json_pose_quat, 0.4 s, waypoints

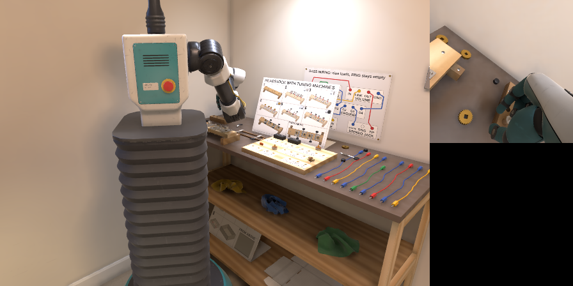R 559 -296 112, 1 1 -100, 82 57 2, 8, tips 15 31 124, 16 63 125, 7 44 74, -10 40 66, -21 39 60. Base. Camera -1090 -97 510, 93 -9 -35, -10 -100 -2
{"arm": {"position": [0.559, -0.296, 0.112], "rotation": [0.001, 0.463, 0.887, 0.009], "gripper": 0.008, "thumb": [0.015, 0.031, 0.124], "index": [0.016, 0.063, 0.125], "middle": [0.007, 0.044, 0.074], "ring": [-0.010, 0.040, 0.066], "little": [-0.021, 0.039, 0.060]}, "base": [0.000, 0.000, 0.000]}

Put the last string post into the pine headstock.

{"arm": {"position": [0.627, -0.318, 0.092], "rotation": [0.000, 0.460, 0.888, -0.001], "index": [0.015, 0.063, 0.125], "little": [-0.021, 0.039, 0.059]}, "base": [0.000, 0.000, -0.001]}
